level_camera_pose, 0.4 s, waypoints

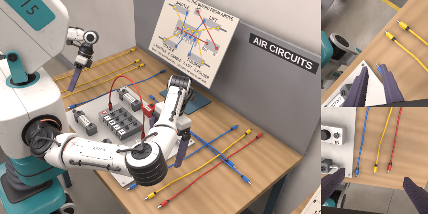R 16 821 750, -16 98 -13, 63 0 -78, 128. L -422 907 1234, -42 82 -39, -10 39 92, 27. Base. Camera 1000, 0 64 77, 100 0 0
R504705437484598487563500422128 L395727559458582461490539592027 B500500500

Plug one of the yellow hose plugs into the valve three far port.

L382729560447573457460523589027
